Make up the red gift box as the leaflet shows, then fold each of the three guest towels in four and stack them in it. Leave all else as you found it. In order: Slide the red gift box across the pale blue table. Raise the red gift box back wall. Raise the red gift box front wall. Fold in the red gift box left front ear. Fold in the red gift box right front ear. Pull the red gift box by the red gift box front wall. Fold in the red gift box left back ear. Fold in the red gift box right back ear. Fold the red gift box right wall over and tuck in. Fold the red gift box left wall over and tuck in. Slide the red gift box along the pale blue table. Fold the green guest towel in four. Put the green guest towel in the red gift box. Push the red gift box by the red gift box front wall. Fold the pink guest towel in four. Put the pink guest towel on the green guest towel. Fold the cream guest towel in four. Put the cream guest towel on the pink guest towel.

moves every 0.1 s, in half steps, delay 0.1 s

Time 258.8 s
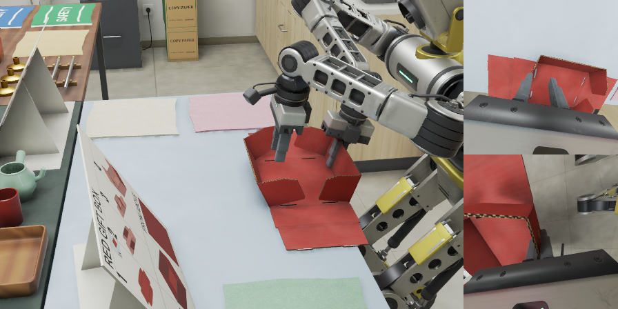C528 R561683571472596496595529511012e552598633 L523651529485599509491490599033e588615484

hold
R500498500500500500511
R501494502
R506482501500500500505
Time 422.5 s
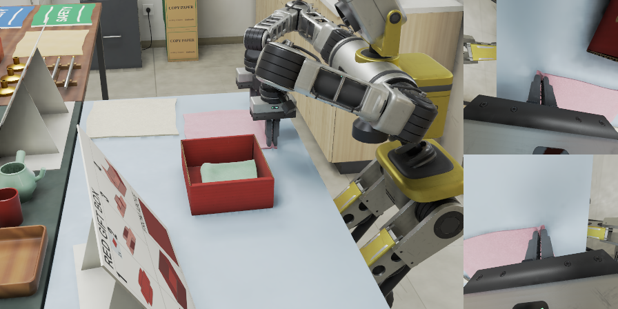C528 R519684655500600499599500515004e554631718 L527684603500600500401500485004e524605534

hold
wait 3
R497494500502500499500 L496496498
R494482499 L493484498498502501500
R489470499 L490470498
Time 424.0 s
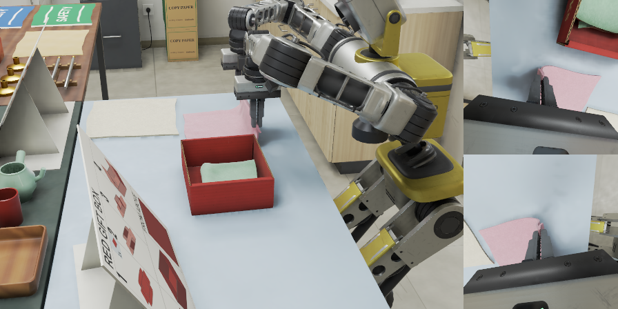C528 R505668653501600500599499515004e544623714 L513668601500600500401500486004e526601531

R459486495 L458486493
R458490493 L458490493
R458496493e478480482 L458496493
R458502493e478484482 L458502493
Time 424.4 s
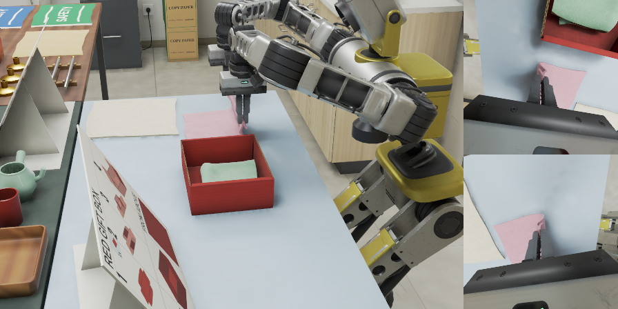C528 R497666652501600500599499515004e539620710 L505666599500600500401500486004e525603530

R458506496 L459506495
R459512495 L459512495
R462516495 L461516493
R465520495 L464520494
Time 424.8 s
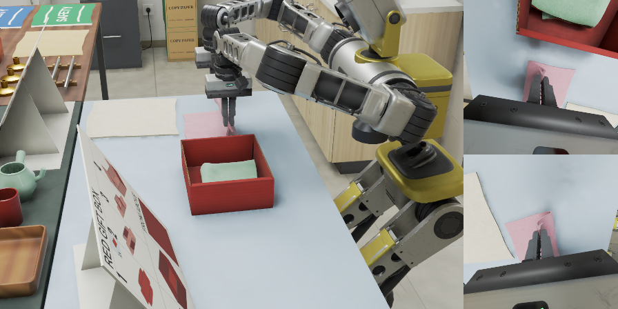C528 R489668651501600500599499515004e534619706 L496668598500600500401500486004e524606532

R468524496 L466524497
R471528496 L471528496
R473530496 L473530496
R479534497 L479534497
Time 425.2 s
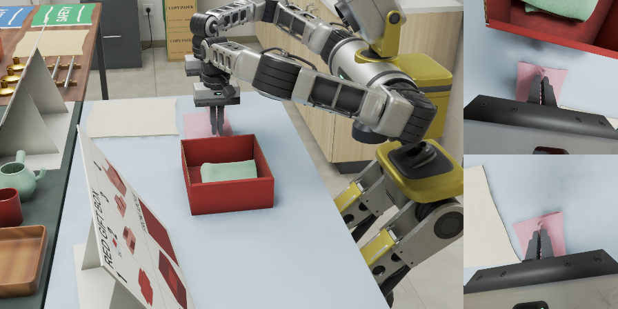C528 R482674650501600500599499515004e530620704 L490674597500600500401500486004e522610533

R483534498 L483536498
R489528499 L489528499
R494522499 L493520498
R497512500 L497512500
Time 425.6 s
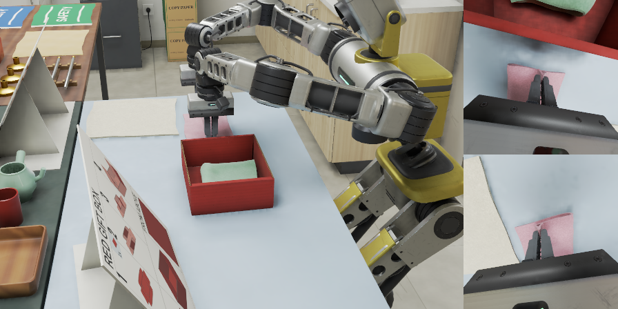C528 R479681650501600500599499515004e528622702 L487680597500600500401500486004e521614534

hold
L500500500
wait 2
R494500499 L496500498
R492500499500500500529 L490500498500498500529
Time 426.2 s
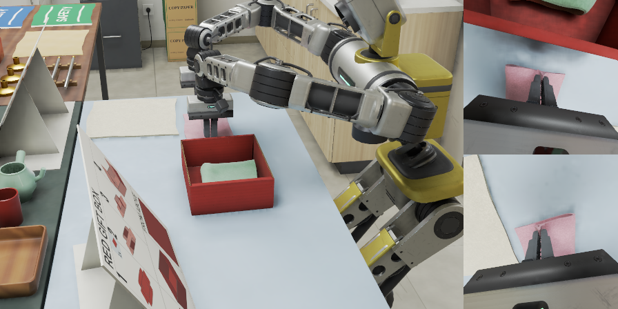C528 R479681650500600500599500515004e528622702 L487680597499600500401499486004e520615534

R489500499 L487500497
R486498499500500500540 L489498499500500500540
R483496496500500500540 L483496498500500500540
R482494497500500500523 L480494498500500500523
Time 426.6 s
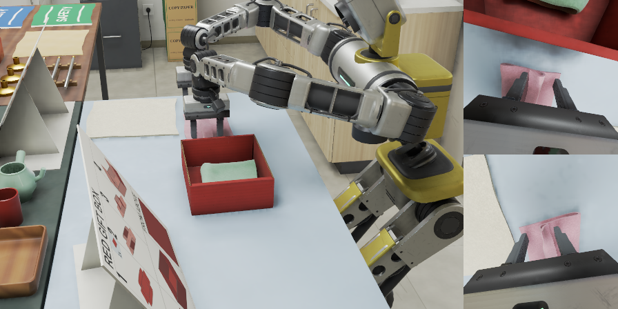C528 R476680649501600500599499515073e526621701 L484680596500600500401500485073e520615535

R487496497 L487496497
hold
hold
hold
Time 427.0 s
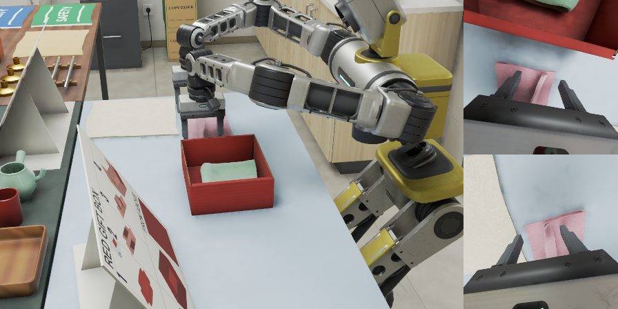C528 R474680649501600500599499515075e525621700 L482680596500600500401500485075e520615535

hold
hold
hold
hold
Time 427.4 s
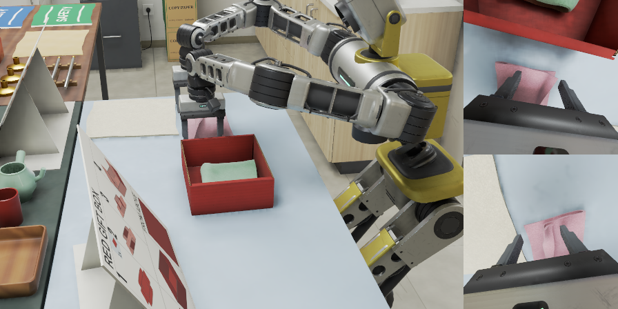C528 R474680649501600500599499515075e525621700 L482680596500600500401500485075e520615535

hold
hold
hold
R503484503501500502500
